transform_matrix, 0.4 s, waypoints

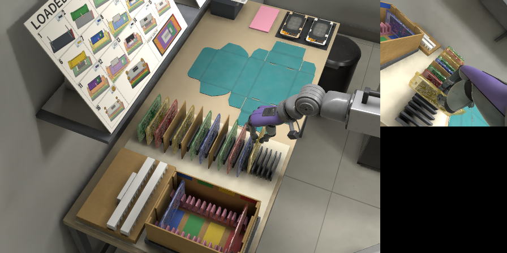R 680 190 139, 0 -1 -100, 94 33 0, 4, tips 15 39 121, 23 58 122, 6 57 122, -8 29 68, -16 30 59. Base. Camera 292 946 1205, 42 -48 -77, -76 -65 0
matrix: -0.329 0.944 0.003 0.680 0.944 0.329 -0.007 0.190 -0.008 0.001 -1.000 0.139; gripper: 0.004; thumb: 0.015 0.039 0.121; index: 0.023 0.058 0.122; middle: 0.006 0.057 0.122; ring: -0.008 0.029 0.068; little: -0.016 0.030 0.059
base: 0.000 0.000 0.000

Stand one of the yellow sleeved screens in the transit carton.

matrix: -0.348 0.937 0.005 0.663 0.937 0.348 -0.006 0.255 -0.007 0.003 -1.000 0.209; gripper: 0.000; thumb: 0.016 0.049 0.117; index: 0.022 0.054 0.121; middle: 0.006 0.053 0.120; ring: -0.008 0.028 0.064; little: -0.017 0.031 0.058
